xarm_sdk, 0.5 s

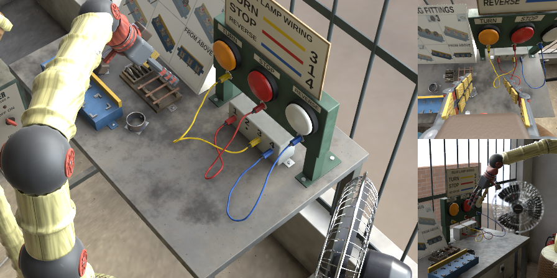R 438 380 1141, 49 7 -87, 15 -99 0, 80. Camera -30 -650 2345, 30 52 -80, 86 -51 0
arm.set_servo_cartesian([437.8, 380.1, 1141.4, 179.9, -29.6, 8.6])
arm.set_gripper_position(516)

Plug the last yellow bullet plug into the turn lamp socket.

finish()
